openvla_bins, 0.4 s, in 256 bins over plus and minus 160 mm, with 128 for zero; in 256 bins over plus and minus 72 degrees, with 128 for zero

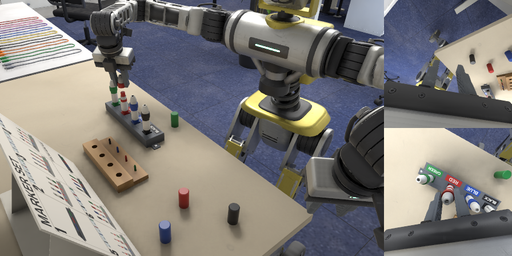R -224 -145 1004, 5 65 76, 98 12 -17, 24. L 215 126 506, 4 54 84, -99 -7 9, 35. Base. Camera 601, 1 -82 -57

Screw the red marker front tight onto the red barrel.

128 138 134 128 128 128 38 128 128 128 128 128 128 82 128 128 128
